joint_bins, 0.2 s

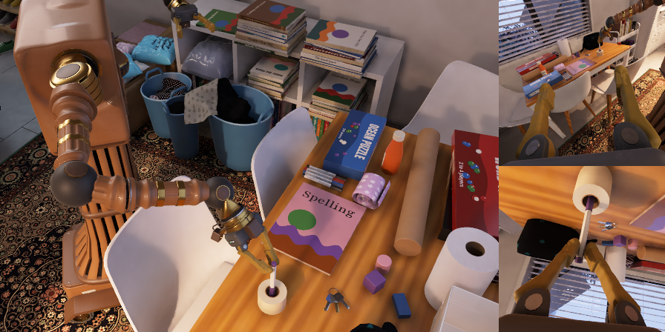R joints 101 98 63 98 -137 -53 73, 396 -703 154, 41 -55 -73, 79 61 -1, 11. L joints 131 62 29 124 37 -33 50, 406 129 323, 19 -97 -13, -98 -20 7, 100. Torso joints 375. Camera 184 -1289 1072, 20 69 -69, 96 -28 -1

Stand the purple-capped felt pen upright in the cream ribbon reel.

124 124 121 124 123 136 138 0 128 128 128 128 128 128 128 255 128
